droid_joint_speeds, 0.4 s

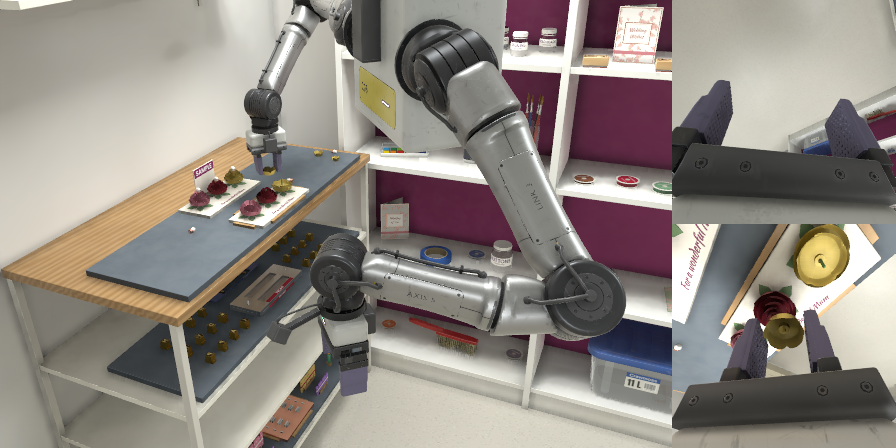R joints 21 97 -71 126 61 -47 -55, 234 -477 119, 1 0 -100, -99 -13 -1, 38. L joints -22 44 1 132 42 -101 28, 266 363 112, 0 0 -100, 0 -100 0, 94. Torso joints 549. Base. Camera 462 1119 742, -22 -87 -45, -96 27 -4

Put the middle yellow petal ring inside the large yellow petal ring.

[-0.12, 0.19, -0.16, -0.10, 0.04, 0.36, -0.16, 0.60, 0.00, 0.00, 0.00, 0.00, 0.00, 0.00, 0.00, 0.00, 0.000, 0.000, 0.000, 0.000]
